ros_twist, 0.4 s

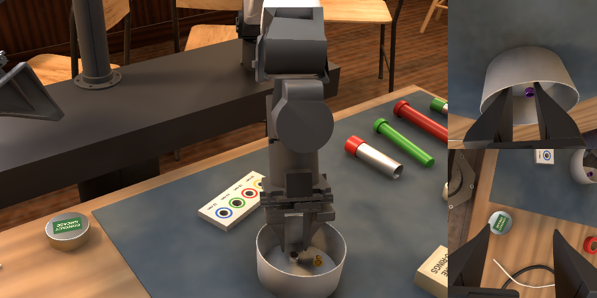R 266 -182 189, 28 43 -86, 92 12 36, 75. L 491 43 33, 36 -16 -92, 54 84 7, 25. Camera 872 -316 510, -70 46 -54, 55 84 0

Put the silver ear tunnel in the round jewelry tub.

right_twist: {linear: {x: 0.000, y: 0.000, z: 0.000}, angular: {x: 0.00, y: 0.00, z: 0.00}}
right_gripper: {position: 0.075}
left_twist: {linear: {x: -0.021, y: 0.013, z: 0.203}, angular: {x: -0.07, y: -0.11, z: 0.00}}
left_gripper: {position: 0.074}
